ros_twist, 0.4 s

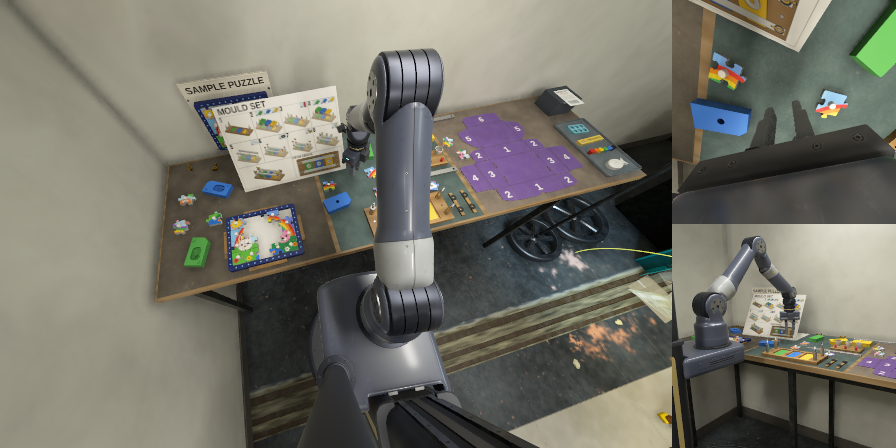R 589 -11 71, 0 0 -100, 74 -67 0, 26. Base. Camera 25 144 732, 46 -7 -89, -15 -99 0

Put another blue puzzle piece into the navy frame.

twist: {linear: {x: 0.053, y: -0.162, z: -0.025}, angular: {x: 0.00, y: 0.00, z: 0.00}}
gripper: {position: 0.026}
cmd_vel: {linear: {x: 0.000, y: 0.000}, angular: {z: 0.000}}
